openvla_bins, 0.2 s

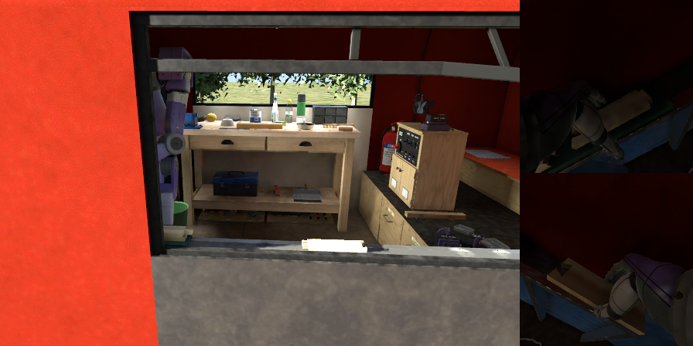R -1031 101 1256, 9 96 27, -5 28 -96, 50, tips 15 14 125, 21 80 125, 5 80 125, -13 78 121. L -636 175 1229, -12 95 28, 7 -28 96, 94, tips 15 8 124, 21 -101 125, 4 -102 125, -12 -102 122. Base. Camera 1293, 1 -96 -28

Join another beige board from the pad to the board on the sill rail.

128 128 128 128 128 128 95 128 128 128 128 128 128 128 128 128 128 128 128 128 128 128 128 128 128 249 128 128 128 128 128 128 128 128 128 128 128 128 128 128 128
